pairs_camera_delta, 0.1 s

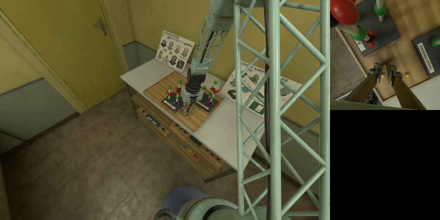R 170 13 923, 0 60 80, 99 -13 10, 15. Base. Camera 784, 0 -60 -80

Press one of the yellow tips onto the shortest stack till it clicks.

position x=+0 y=-13 z=-18 rotation rx=+0.1 ry=+0.0 rz=+0.0 grip=-4 | base forward=+0 left=+0 turn_left=+0.0
